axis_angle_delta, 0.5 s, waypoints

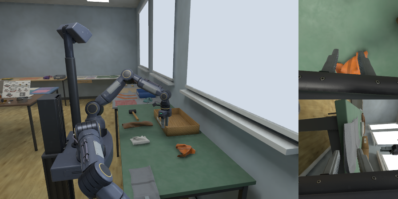R 329 -408 2, 1 98 -19, 1 19 98, 36. L 551 71 182, -1 0 -100, 72 69 0, 41. Base. Camera 198 -1098 688, 19 95 -25, 98 -20 0

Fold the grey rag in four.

right position: 0.0 1.3 0.0; rotation: 1.00 0.08 0.00 0.6
base: 0.0 0.0 0.0
